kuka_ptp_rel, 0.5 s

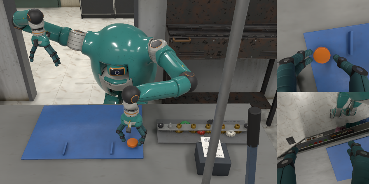R joints 136 111 -70 131 128 -107 -34, 301 -319 211, 0 0 -100, 0 100 0, 126, tips 0 -75 146, 12 74 147, -12 74 147. L joints 100 61 -58 85 -92 100 -39, 580 220 44, 1 0 -100, 7 -100 0, 54, tips 0 36 146, 12 -35 147, -12 -35 146. Torso joints 390. Base. Camera 1439 471 902, -80 -21 -56, -25 97 0

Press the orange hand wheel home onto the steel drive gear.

L: PTP_REL {A1 -0.57, A2 -0.06, A3 -0.20, A4 0.21, A5 -0.33, A6 -0.61, A7 0.07}
L: GRIP(48.1)
L: SET_thumb({thumb_x 0.0, thumb_y -5.2, thumb_z 0.0})
L: SET_index({index_x 0.0, index_y 5.1, index_z 0.1})
L: SET_middle({middle_x 0.0, middle_y 5.4, middle_z 0.1})
